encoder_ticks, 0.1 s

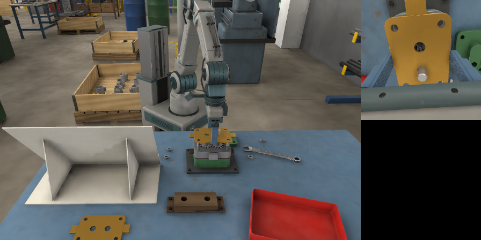R joints 19 15 -19 110 6 56 97, 419 -260 134, 0 0 -100, -66 75 0, 92. Torso joints 433. Base. Camera 837 -902 635, -57 64 -51, 75 66 -1
2270,2220,1830,3295,2113,2686,3156,92,433,0,0,2048

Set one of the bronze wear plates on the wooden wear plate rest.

2263,2193,1825,3258,2101,2749,3166,82,433,0,0,2048
